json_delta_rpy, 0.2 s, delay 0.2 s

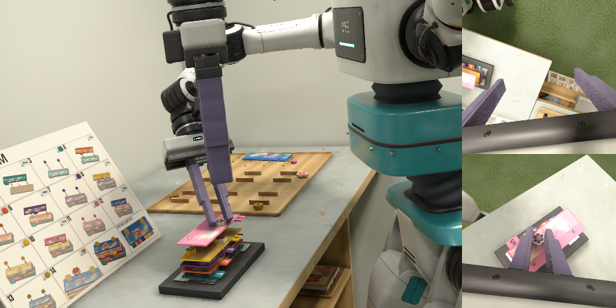R 427 76 101, -17 57 -80, 96 29 0, 21. L 426 397 290, 0 0 -100, 0 100 0, 128. Base. Camera 447 1102 462, -5 -97 -23, -99 8 -11

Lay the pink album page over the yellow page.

{"right": {"position": {"x": -0.1, "y": -0.1, "z": -1.2}, "grip": 0.13}}
